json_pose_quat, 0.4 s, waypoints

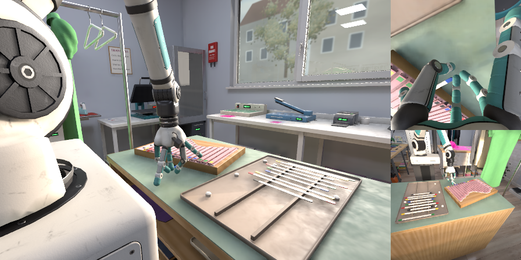R 428 285 38, 5 1 -100, -28 96 0, 17, tips 0 -16 147, 111 -36 131, 10 13 146, -8 14 147, -113 -36 129. Base. Camera 100 -234 299, 62 75 -21, 77 -64 -2
{"arm": {"position": [0.428, 0.285, 0.038], "rotation": [0.024, -0.141, 0.990, 0.002], "gripper": 0.017, "thumb": [0.000, -0.016, 0.147], "index": [0.111, -0.036, 0.131], "middle": [0.010, 0.013, 0.146], "ring": [-0.008, 0.014, 0.147], "little": [-0.113, -0.036, 0.129]}, "base": [0.000, 0.000, 0.000]}

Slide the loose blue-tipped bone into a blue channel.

{"arm": {"position": [0.489, 0.302, 0.039], "rotation": [0.025, -0.140, 0.990, 0.002], "gripper": 0.016, "index": [0.113, -0.037, 0.129], "middle": [0.009, 0.014, 0.147], "ring": [-0.010, 0.013, 0.147]}}
